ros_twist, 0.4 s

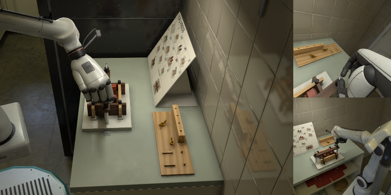R 492 -190 145, 20 2 -98, 17 -98 2, 0, tips 24 51 155, 26 81 156, 9 63 96, -14 59 85, -30 57 78. Base. Camera 204 -1141 950, 34 70 -62, 91 -41 3

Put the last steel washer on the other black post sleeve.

twist: {linear: {x: -0.002, y: -0.001, z: -0.018}, angular: {x: -0.09, y: 0.45, z: 0.00}}
gripper: {position: 0.000}
thumb: {thumb_x: 0.000, thumb_y: 0.000, thumb_z: 0.000}
index: {index_x: 0.000, index_y: 0.000, index_z: 0.000}
middle: {middle_x: 0.000, middle_y: 0.000, middle_z: 0.000}
ring: {ring_x: 0.000, ring_y: 0.000, ring_z: 0.000}
little: {little_x: 0.000, little_y: 0.000, little_z: 0.000}
cmd_vel: {linear: {x: 0.000, y: 0.000}, angular: {z: 0.000}}
